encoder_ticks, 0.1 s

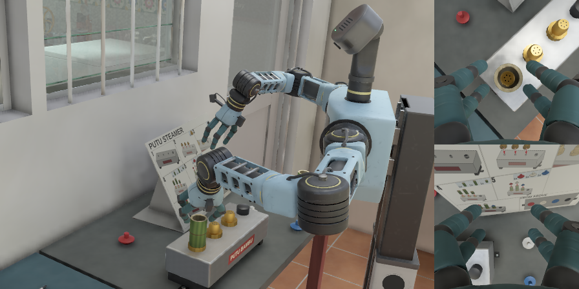R joints 89 57 -81 126 -110 92 -4, 467 -194 263, 40 -7 -91, -31 -95 -6, 61, tips 19 -39 131, 19 38 131, -19 39 131, -19 -39 131. L joints 82 89 -89 131 -81 52 -114, 408 215 207, 27 -50 -82, -88 -47 0, 47, tips 18 32 131, 19 -32 131, -19 -32 131, -19 32 131. Torso joints 738. Base. Camera 119 1395 826, 20 -92 -33, -97 -23 7
3061,2697,1124,3484,802,3095,2008,61,19,-39,131,19,38,131,-19,39,131,-19,-39,131,2981,3055,1030,3539,1121,2641,746,47,18,32,131,19,-32,131,-19,-32,131,-19,32,131,738,0,0,2048

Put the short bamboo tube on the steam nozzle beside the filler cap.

3008,2792,1093,3529,776,3139,2184,61,19,-39,131,19,38,131,-19,39,131,-19,-39,131,3018,3095,1078,3590,1055,2690,970,48,18,32,131,19,-33,131,-19,-32,131,-19,33,131,738,0,0,2048
